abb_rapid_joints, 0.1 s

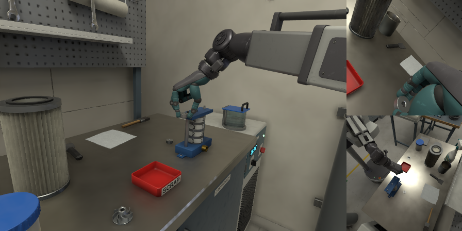R joints 19 97 112 26 -69 -45, 703 -131 163, 0 1 -100, 92 39 0, 20, tips 15 30 122, 23 63 123, 6 66 123, -8 29 64, -17 31 56. Torso joints 694. Base. Camera 330 341 319, 64 -72 -26, -74 -67 4
MoveAbsJ [18.9,96.6,112.4,25.7,-69.4,-45.0], vmax, fine, tool0;
g_MoveTo 19.5;
Set_thumb [14.7,29.7,121.7];
Set_index [23.1,62.9,122.6];
Set_middle [6.2,65.5,123.4];
Set_ring [-7.5,29.1,64.0];
Set_little [-16.8,31.1,56.5];
Set_torso [694.5];
Set_base [0.0,0.0,0.0];

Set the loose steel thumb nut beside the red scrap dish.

MoveAbsJ [16.2,92.0,91.2,22.9,-62.4,-39.2], vmax, fine, tool0;
g_MoveTo 4.5;
Set_thumb [15.1,40.3,118.4];
Set_index [22.4,59.3,121.7];
Set_middle [6.0,58.0,121.1];
Set_ring [-7.8,29.4,62.6];
Set_little [-16.2,31.1,57.3];
Set_base [-0.2,0.1,0.0];
